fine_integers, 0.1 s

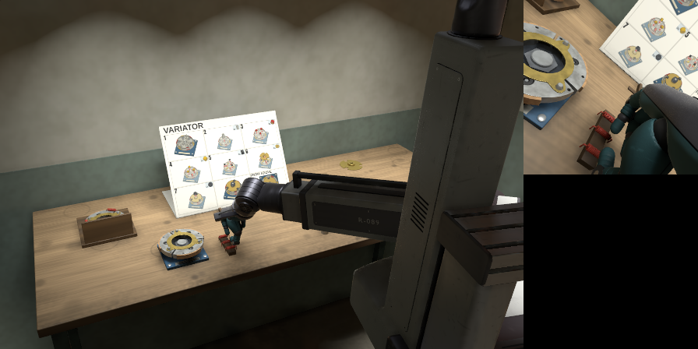R 481 428 896, 0 0 -100, 98 22 0, 6, tips 17 29 104, 19 64 105, 6 36 87, -9 32 78, -18 32 70. Base. Camera -611 586 1674, 87 -19 -46, -21 -98 2
48147,42803,89577,-19609,-24540,3,574,1733,2925,10426,1854,6395,10514,613,3602,8664,-868,3155,7826,-1795,3210,6997,0,0,0

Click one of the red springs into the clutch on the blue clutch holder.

48107,42750,89264,-19631,-24525,31,215,1731,3105,10423,1853,6186,10414,647,3654,8636,-895,3094,7726,-1750,3257,7056,-4,-3,2
